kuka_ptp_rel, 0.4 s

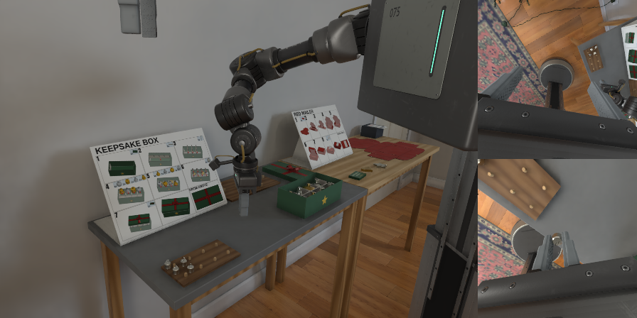R joints 69 40 -107 113 -68 -27 -22, 387 -262 115, 1 0 -100, 6 -100 0, 16. L joints 130 6 -116 72 -84 43 150, 571 118 573, 1 0 -100, 0 -100 0, 110. Torso joints 878. Base. Camera 484 586 546, -9 -95 -31, -100 9 3

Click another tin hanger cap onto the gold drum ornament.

R: PTP_REL {A1 -2.94, A2 14.65, A3 -3.49, A4 9.14, A5 6.01, A6 -5.92, A7 -7.25}
R: GRIP(0.2)
L: PTP_REL {A1 -0.06, A2 0.00, A3 0.02, A4 0.04, A5 0.04, A6 -0.06, A7 0.07}
